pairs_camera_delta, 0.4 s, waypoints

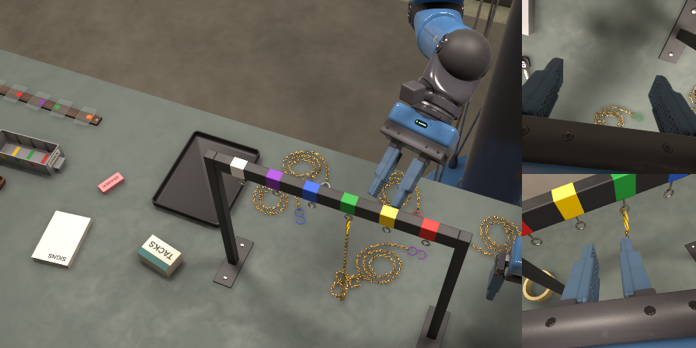R 179 29 969, -48 88 3, -80 -45 40, 26. L 400 186 1022, 5 60 80, -95 -23 23, 94. Camera 1098, -7 -58 -81

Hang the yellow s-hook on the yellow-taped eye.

R: position x=-39 y=+33 z=+19 rotation rx=-8.0 ry=-5.1 rz=+3.8 | L: position x=+0 y=+0 z=+0
